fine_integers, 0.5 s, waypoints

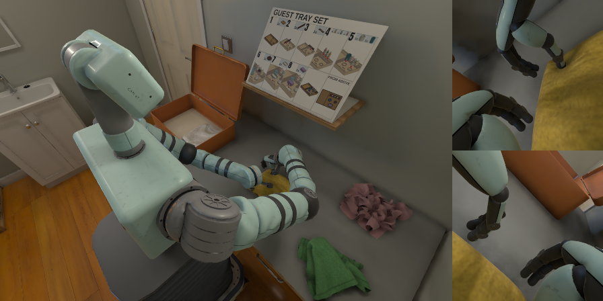R 507 -29 28, 0 0 -100, 13 99 0, 40, tips 13 13 105, 18 66 105, 4 66 105. L 400 -28 27, 0 1 -100, -74 -67 -1, 54, tips 13 -6 104, 18 -73 105, 3 -73 105. Base. Camera -28 -403 836, 43 55 -72, 74 -67 -7
50743,-2887,2832,2056,31343,-40,3977,1276,1331,10466,1761,6557,10537,359,6579,10533,40002,-2831,2727,-28664,12647,5,5406,1251,-597,10445,1823,-7259,10504,328,-7266,10518,0,0,0

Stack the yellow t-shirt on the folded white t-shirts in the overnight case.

50693,-2963,2254,2097,31304,-52,4055,1273,1220,10365,1763,6524,10535,353,6607,10533,39985,-2926,2264,-28678,12677,2,5532,1254,-564,10445,1817,-7243,10503,330,-7269,10521,16,12,1
